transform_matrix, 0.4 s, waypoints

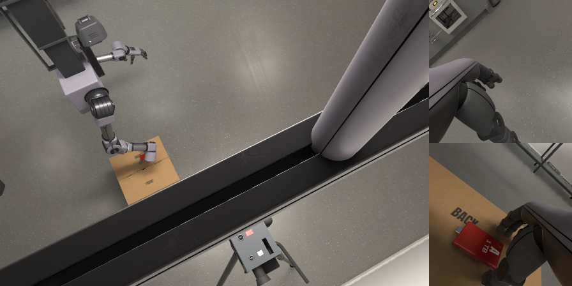R 122 -216 336, 0 0 -100, 2 100 0, 71, tips 15 4 124, 24 90 126, 5 91 125, -15 89 122, -36 86 110. L 365 416 543, 0 0 -100, -100 0 0, 96, tips 15 12 123, 26 -105 124, 5 -106 125, -16 -106 122, -40 -102 103. Base. Camera 195 -1238 2673, 16 35 -93, 89 -46 -2
right matrix: -1.000 0.017 -0.001 0.122 0.017 1.000 0.003 -0.216 0.001 0.003 -1.000 0.336; gripper: 0.071; thumb: 0.015 0.004 0.124; index: 0.024 0.090 0.126; middle: 0.005 0.091 0.125; ring: -0.015 0.089 0.122; little: -0.036 0.086 0.110
left matrix: 0.000 -1.000 0.000 0.365 -1.000 0.000 0.001 0.416 -0.001 0.000 -1.000 0.543; gripper: 0.096; thumb: 0.015 0.012 0.123; index: 0.026 -0.105 0.124; middle: 0.005 -0.106 0.125; ring: -0.016 -0.106 0.122; little: -0.040 -0.102 0.103
base: 0.000 0.000 0.000

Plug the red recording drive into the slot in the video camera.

right matrix: -1.000 0.017 0.010 0.122 0.018 1.000 0.007 -0.216 -0.010 0.007 -1.000 0.325; gripper: 0.056; thumb: 0.016 0.020 0.124; index: 0.024 0.082 0.126; middle: 0.005 0.086 0.125; ring: -0.015 0.085 0.122; little: -0.036 0.085 0.109
left matrix: 0.000 -1.000 0.000 0.366 -1.000 0.000 0.000 0.417 0.000 0.000 -1.000 0.543
